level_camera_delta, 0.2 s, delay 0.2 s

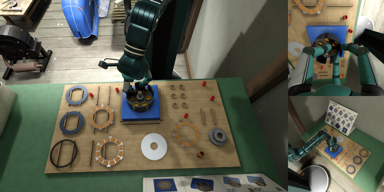R -41 500 311, -2 100 3, 47 -2 88, 30, tips 0 -23 152, 21 12 152, -20 11 153. Base. Camera 1450, -1 89 46, 100 1 0

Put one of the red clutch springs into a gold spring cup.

R488494524500508500483t500509497i488493495m512493495 B500500500
